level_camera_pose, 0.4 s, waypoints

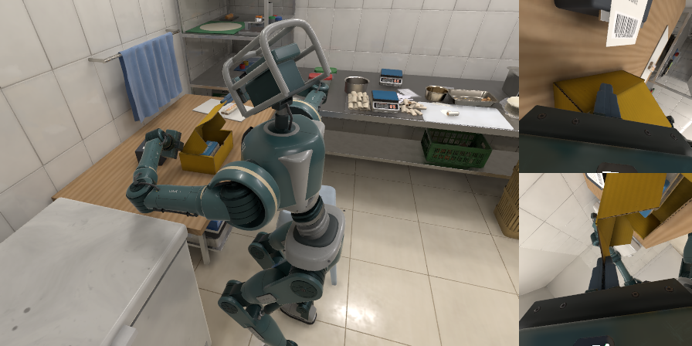R -163 510 1214, -64 25 -72, 49 86 -13, 2. L -349 672 1101, 20 66 72, 18 -75 64, 0. Base. Camera 753, -1 59 81, 100 2 0
R459627554436525428549586487002 L413668525520566572518425564000 B500500500

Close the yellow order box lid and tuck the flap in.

R461632553430510430520598495000
